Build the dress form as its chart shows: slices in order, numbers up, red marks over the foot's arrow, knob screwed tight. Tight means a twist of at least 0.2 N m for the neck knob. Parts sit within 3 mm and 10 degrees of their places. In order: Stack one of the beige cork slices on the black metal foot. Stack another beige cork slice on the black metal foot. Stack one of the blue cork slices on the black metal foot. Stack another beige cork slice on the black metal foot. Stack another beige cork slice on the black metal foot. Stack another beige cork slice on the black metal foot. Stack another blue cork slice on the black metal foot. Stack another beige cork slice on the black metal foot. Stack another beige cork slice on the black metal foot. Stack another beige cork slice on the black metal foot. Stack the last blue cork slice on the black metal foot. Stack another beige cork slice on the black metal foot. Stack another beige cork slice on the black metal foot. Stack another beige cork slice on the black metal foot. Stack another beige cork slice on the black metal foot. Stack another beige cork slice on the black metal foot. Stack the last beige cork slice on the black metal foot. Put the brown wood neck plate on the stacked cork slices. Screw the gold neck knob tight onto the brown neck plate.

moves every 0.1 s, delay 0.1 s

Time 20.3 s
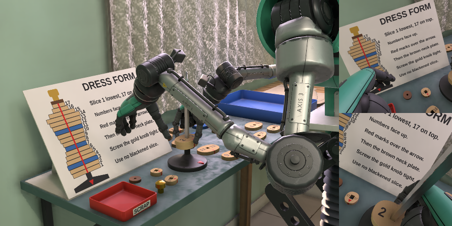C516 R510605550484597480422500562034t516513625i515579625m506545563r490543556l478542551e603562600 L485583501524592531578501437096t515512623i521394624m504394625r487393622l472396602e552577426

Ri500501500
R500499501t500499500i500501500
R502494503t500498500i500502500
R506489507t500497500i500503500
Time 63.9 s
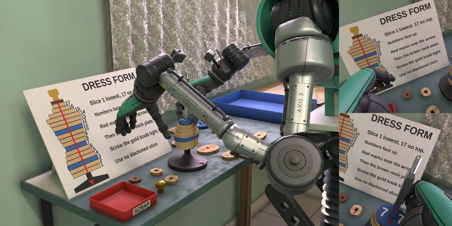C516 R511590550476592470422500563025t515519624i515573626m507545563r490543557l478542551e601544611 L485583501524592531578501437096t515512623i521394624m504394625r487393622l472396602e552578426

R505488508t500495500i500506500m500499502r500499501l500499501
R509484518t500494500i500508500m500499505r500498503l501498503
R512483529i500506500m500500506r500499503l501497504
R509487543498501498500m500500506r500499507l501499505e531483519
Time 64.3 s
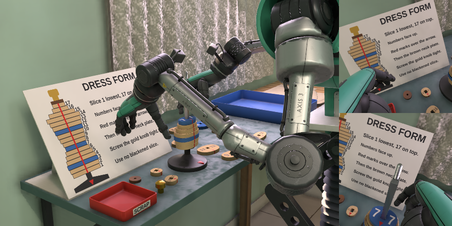C516 R514585555476592470422500563033t515514624i515579626m507544566r490541558l478540553e604542613 L485583501524592531578501437096t515512623i521394624m504394625r487393622l472396602e552578426

R503493552495501497500m500500506r500499505e533483517
R497500557493502495500m500499505r500499505l501499502e529486513
R493505558493503494500r500500502l500500502e521491508
R491509557493503495500r500500502e514494505
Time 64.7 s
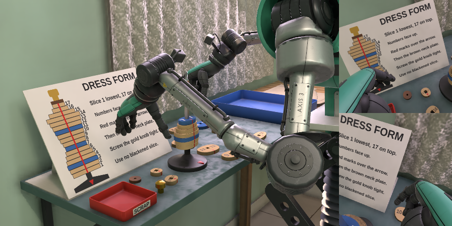C516 R515583575479591464424508564035t515512624i515581626m507544573r490540565l479539558e616536620 L485583501524592531578501437096t515512623i521394624m504394625r487393622l472396602e553577426

R490513555494503495500e509496503
R490518553497504497500l501500501
R489521552499504499500
R490526549502504501500
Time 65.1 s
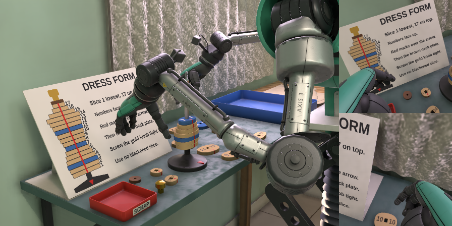C516 R511588597482589459428517567035t515512624i515581626m507544574r490540566l479539559e620535621 L485583501524592531578501437096t515512623i521394624m504394625r487393622l472396602e553577426

R491529547505504503500
R492533544507504504500
R493536541508503505500
R493538535508502506500e494513494
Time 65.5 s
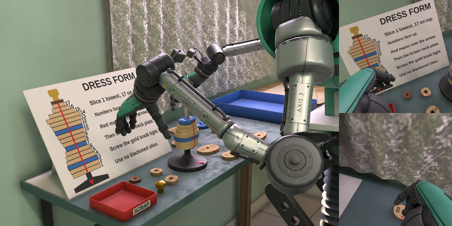C516 R507602618477591466431508571035t515512624i515581626m507544574r490540566l479539559e619540619 L485583501524592531578501437096t515512623i521394624m504394625r487393622l472396602e553577426

R494539529507502505500
R496535520505502503500
R498528511
R499516503
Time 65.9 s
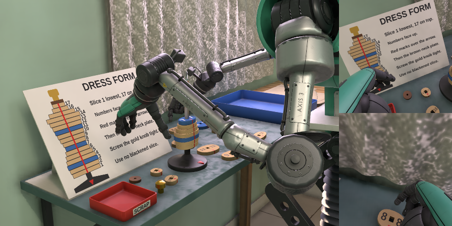C516 R505615627472592473432501573035t515512624i515581626m507544574r490540566l479539559e616544617 L485583501524592531578501437096t515512623i521394624m504394625r487393622l472396602e553577426

hold
hold
hold
R500500500
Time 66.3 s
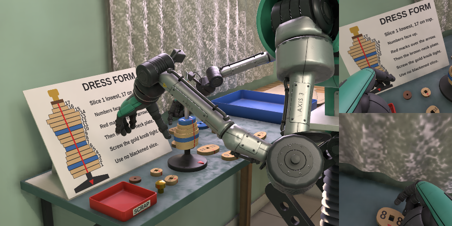C516 R505617628472592474432500573035t515512624i515581626m507544574r490540566l479539559e615546616 L485583501524592531578501437096t515512623i521394624m504394625r487393622l472396602e553577426

R500501500t500503500i500497500
R499507501500498501500t500505500i500495500
R498513501500497501500i500495500
R499513501t500504500i500494500
R499507501t500504500i500494500
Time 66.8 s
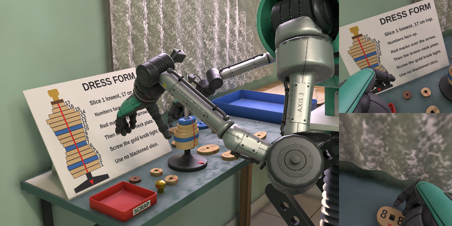C516 R504620628472592473431500572029t515516624i515577626m507544574r490540566l479539559e614547615 L485583501524592531578501437096t515512623i521394624m504394625r487393622l472396602e553577426

R500503500t500504500i500494500
Rt500499500
Rt500504499i501494499r500500499
R500499500t500508499i501490498m500500498r500500497l500500498
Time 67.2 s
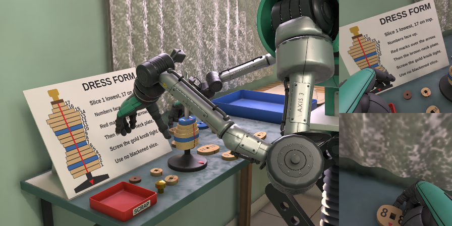C516 R504622628472592473430499572025t515518625i515573626m507544574r490540566l479539559e614547615 L485583501524592531578501437096t515512623i521394624m504394625r487393622l472396602e553577426

R501491498t501513498i502488497m500500497
R501480496m500500497r500500497l501500497
R502468488t501510499i501492499m500500497r500500497e510487509
R504461480502500501500t500507499i500495499m500500497r500500497l501501498e514485510
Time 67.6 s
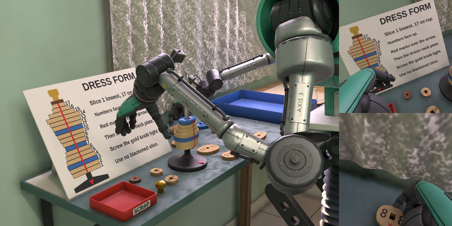C516 R504617627472592473430500572023t515518624i516571625m507544571r490540563l479539557e616545617 L485583501524592531578501437096t515512623i521394624m504394625r487393622l472396602e553577426

R506457469504499502500i500494499m500500497r500500497l500500498
R508457461506498503500t501508499i501492499m500500497l500500498
R509459456507497503500t501509499i501490498m500500497r500501498l500501498
R509460455507497503500t501510499i501489498m500500497r500501498l500501498
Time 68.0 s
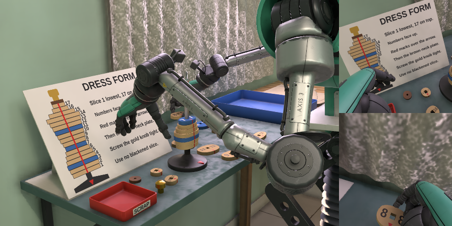C516 R506603616470593477430494571024t515519624i515572626m507544567r490540560l479539554e621542619 L485583501524592531578501437096t515512623i521394624m504394625r487393622l472396602e553577426

R508460456506497503500t501512498i501488497r500501498e503491504
R508459456505496502500t501513497i502488497m500501498r500501498l500501498
R508458458503496500500
R507456460500496499500t501512498r499501498
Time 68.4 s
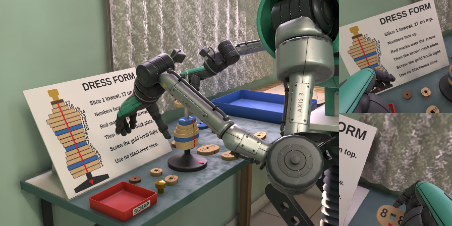C516 R510587599467593485427485567023t515519624i515571625m507544564r490541558l479541552e623539621 L485583501524592531578501437096t515512623i521394624m504394625r487393622l472396602e552578426

R506454463497496498500m500501499
R506453464495497497500e486482502
R505453464493497495500e482480501
R504454463492497495500e479481499
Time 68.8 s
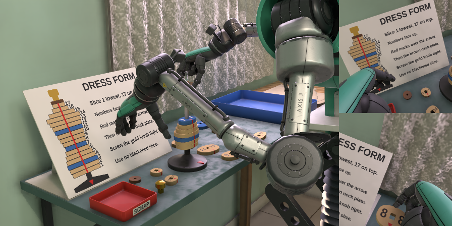C516 R513567582470593480424489564024t515519624i515571625m507545563r490542556l478541551e618532621 L485583501524592531578501437096t515512623i521394624m504394625r487393622l472396602e552577426

R501457460492497496500e474484496
R499462456494497496500e469486493
R496474453496498497500e463489488
R494485452e462492484
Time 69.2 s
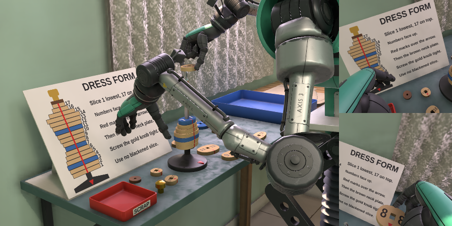C516 R514552568475592471421498562024t515519624i515571625m507545563r490542556l478541551e610527620 L485583501524592531578501437096t515512623i521394624m504394625r487393622l472396602e552578426

R494497458
R495500469t501511498i500490498r500501499
R497502484t501510499i500491499
Rt501506499i500495499m500499501r500501501
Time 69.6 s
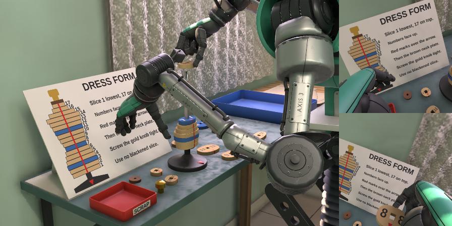C516 R511549551476592469421500561024t515519624i515571625m507545563r490542556l478541551e597525614 L484583501524592531578501437096t515512623i521394624m504394625r487393622l472396602e553577426

R500500500m500499502r500500502l500500501
Ri501494499m500499503l501499502
Rr500499502
R500501499
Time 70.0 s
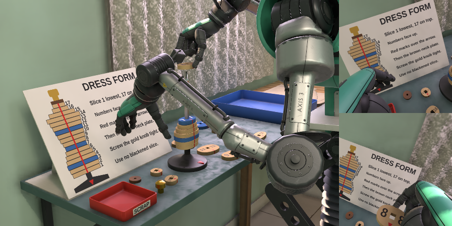C516 R511549550476592469421500561024t516519624i514571625m507544565r490542557l478541552e595525613 L485583501524592531578501437096t515512623i521394624m504394625r487393622l472396602e553577426

R499504500500498500500
R499508500
R500512501
R501515500
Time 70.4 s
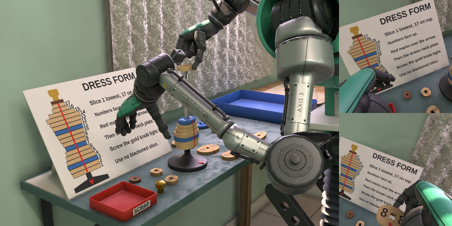C516 R511551550477592469420500560024t516519624i514572625m507544566r490542559l479540553e596526613 L485583501524592531578501437096t515512623i521394624m504394625r487393622l472396602e553577426

R500517500
R500519500
R500520500
R501524500e504509501
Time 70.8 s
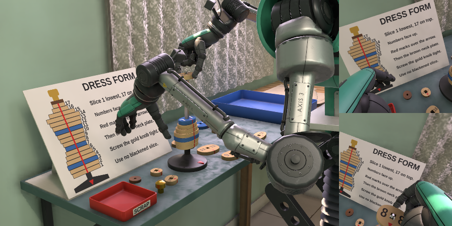C516 R511557550477592469420500560024t516519624i514572625m507544566r490542559l479540553e597530613 L485583501524592531578501437096t515512623i521394624m504394625r487393622l472396602e553577426

R500531500t499506500i501493499m500500501r500500501l500500501e505511501
R500538500
R500540500
R501539500
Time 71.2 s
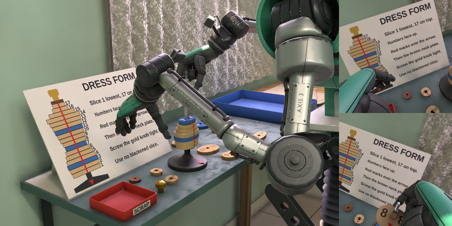C516 R511570550477592469420500560024t515518625i515571626m507544566r490542559l478540554e598534613 L485583501524592531578501437096t515512623i521394624m504394625r487393622l472396602e552577426

R501539500
R500532500e504512498
R500520499t500508499i501493499
R500507500t500509498i501491498m500500499r500500499l500500499
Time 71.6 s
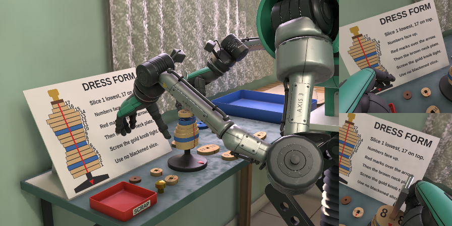C516 R511586550477592469420500560024t515518625i515571626m507544567r490542560l478540554e601542612 L485583501524592531578501437096t515512623i521394624m504394625r487393622l472396602e552578426

Rt501506499i501494499
R501500500500499500500t501506499i501493499
Rt500506499l501500500
Rt500507499m500500501
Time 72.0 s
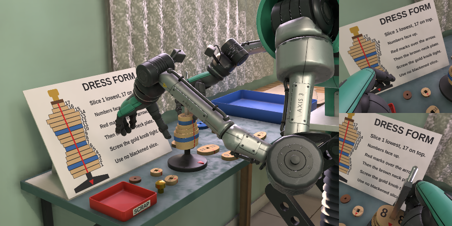C516 R511587550477592468420500559024t516519624i515572626m507544566r490542559l478540553e601542612 L485583501524592531578501437096t515512623i521394624m504394625r487393622l472396602e552578426

Rt500505499i501494499
R500501500t500502500i500498500m499500500l499500500
Rt500499500i500501500m500500499
Rt500499500i500501500
R500499500t500498500i500502500
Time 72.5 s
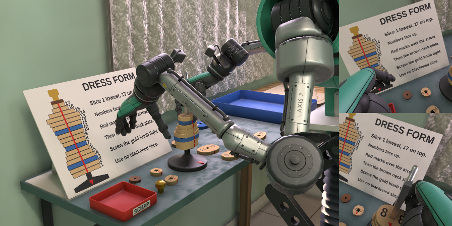C516 R511587550477592468419500559026t515518624i515573626m506544566r490542559l478540553e601542612 L485583501524592531578501437096t515512623i521394624m504394625r487393622l472396602e552578426

R502494503t500497500i500502500
R506488508t500494500i500507500m500500502r500500501l501500501
R515484516500501500500t500493500i500509500m500499505r500500502l501499503
R524486522500502500500t500496500m500500506
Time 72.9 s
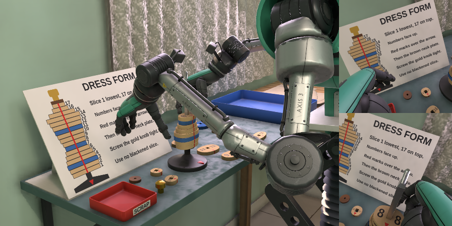C516 R513583553477592469420500560034t515512624i515580626m507544568r490542560l478540554e604540614 L484583501524592531578501437096t515512623i521394624m504394625r487393622l472396602e552578426

R535499522500504500500m500500505r500500502l501498503
R543515518500506500500m500500504r500500502l501499503e541502512
R545530511500508500500r500500502l501500502e539509507
R542537506500509500500r500500502e534514502
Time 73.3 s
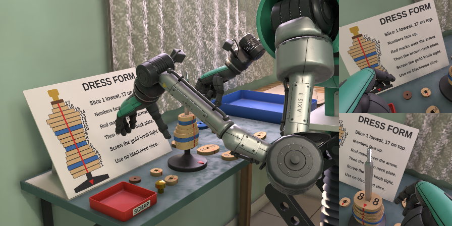C516 R527585560475592470424500565038t515511624i515583626m507544573r490542562l479538558e616540619 L485583501524592531578501437096t515512623i521394624m504394625r487393622l472396602e553577426

R537544502500509499500r500500502l500500501e528520497
R533547502500509500500l500500501e524520494
R527548501500508500500e519520492
R522547501500507500500r500499501e514519492
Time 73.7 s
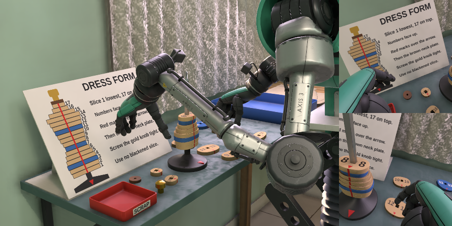C516 R541603561471592474432500574038t515511624i515583626m507543574r490542564l479539559e628547618 L485583501524592531578501437096t515512623i521394624m504394625r487393622l472396602e553577426

R514539501500505500500
R508530500r500499501
R502516500
hold
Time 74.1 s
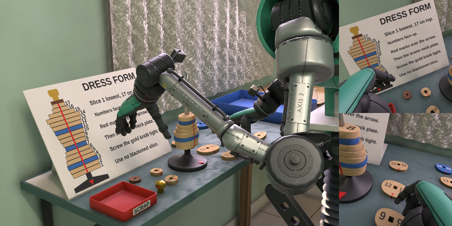C516 R546618561470592475437500577038t515511624i515583626m507543574r490541565l479539559e632553615 L485583501524592531578501437096t515512623i521394624m504394625r487393622l472396602e552578426

Rr500500501
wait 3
R500507500t500503500i500498500
R499514501500499500500t500505500i500496500
R500514501
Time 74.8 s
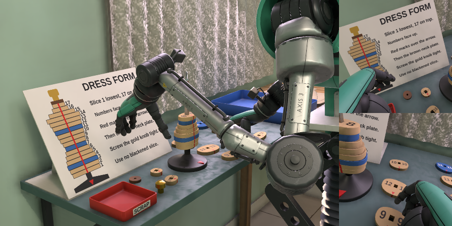C516 R546620562470592475436500577036t515512624i515582626m507543574r490540566l479539559e632555614 L485583501524592531578501437096t515512623i521394624m504394625r487393622l472396602e552577426

R500507500t500504500i500495500
R500503500t500504500i500495500
Ri500494500
Rt500504500i500494500
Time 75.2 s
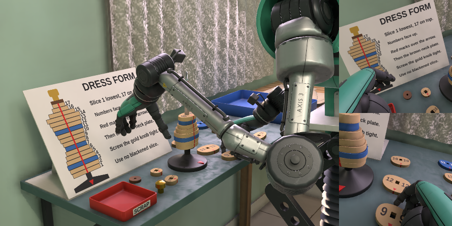C516 R545623562470592475436500577029t515516624i515578626m507543574r490540566l479539559e632555614 L485583501524592531578501437096t515512623i521394624m504394625r487393622l472396602e552577426

R500499500i500497500
R500491500i501495499r500500499
R499480500t500507499i501491498m500500498r500500497l500501498e498491505
R496465500502500500500t500512498i501487497m500500497l501500497e495487507
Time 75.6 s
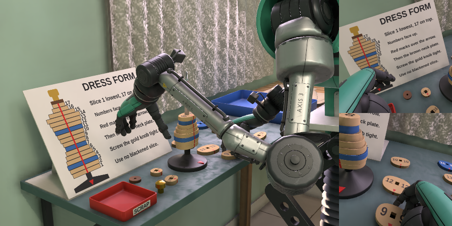C516 R545621562470592475436500577027t515517625i515575626m507543574r490540566l479539559e632555614 L485583501524592531578501437096t515512623i521394624m504394625r487393622l472396602e552578426

R492454499503499501500i501489498m500500497r500500497l501501497e491486507
R487447498506497503500t501513498i501489498m500500497r500500497l501501498e487486507
R484445497508495504500m500500497r500500497l500500498e481486506
R482442497509494504500m500500497r500500497l500500498e478484505
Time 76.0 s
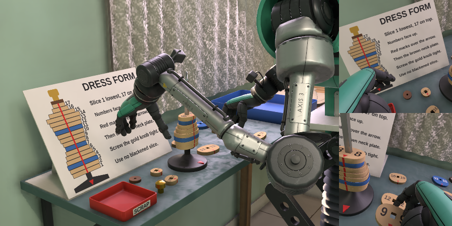C516 R541599561467593481433492574026t515518625i515574625m507544569r490540561l479540555e627548617 L485583501524592531578501437096t515512623i521394624m504394625r487393622l472396602e553577426

R482442498508494503500e478481505
R483442498505494501500m500500497r500501497l500501498e479478505
R484443499501494499500e482475506
R483442499497494497500e485473506
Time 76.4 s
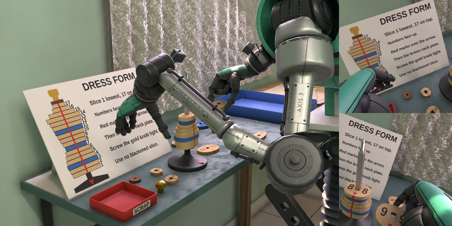C516 R535579561467593485428485568026t515518625i515574625m507544566r490541559l479540553e621542619 L485583501524592531578501437096t515512623i521394624m504394625r487393622l472396602e552577426

R482442499494494496500m500500497r499501498l500501498e485472504
R479444495491495495500e481474501
R475450490491495495500e474478497
R467462484493497497500m500501499r500501499e463484490
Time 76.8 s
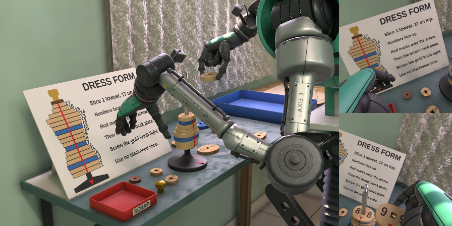C516 R528557559473593474423495563026t515518625i515574625m507544563r490542556l478541551e614532620 L485583501524592531578501437096t515512623i521394624m504394625r487393622l472396602e553577426

R462477479496498498500e457490484
R465492478e461496482
R473499483
R486503491
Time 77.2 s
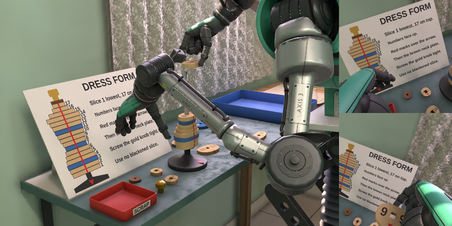C516 R514548551477592469421501561026t515518625i515574625m507545563r490543556l478541551e599527615 L484583501524592531578501437096t515512623i521394624m504394625r487393622l472396602e552578426

hold
hold
hold
R500500500
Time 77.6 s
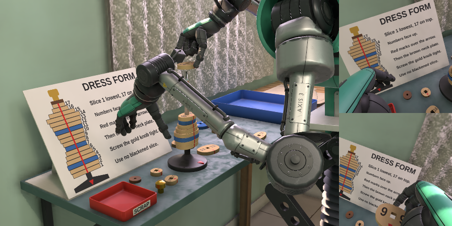C516 R512549550476592469421500561026t515518625i515574625m507545563r490543556l478541551e595527613 L485583501524592531578501437096t515512623i521394624m504394625r487393622l472396602e552577426

R499502499
R499505499500501500500
R499508500
R500511500
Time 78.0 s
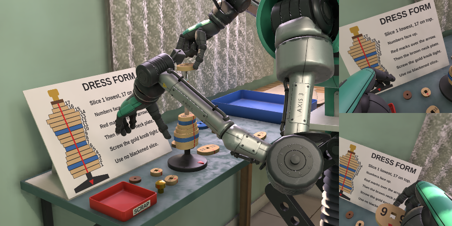C516 R511551549476592469422500562026t515518625i515574625m507545563r490543556l478541551e595528613 L485583501524592531578501437096t515512623i521394624m504394625r487393622l472396602e553577426

R500515500
R500518500
R501519500
R501519500
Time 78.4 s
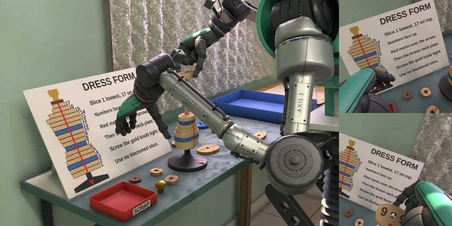C516 R511557549476592469422501562026t515518625i515574625m507545563r490543556l478541551e596530613 L485583501524592531578501437096t515512623i521394624m504394625r487393622l472396602e553577426

R501526500
R500539500e506515499
R500549500e508518499
R500552500e508521497
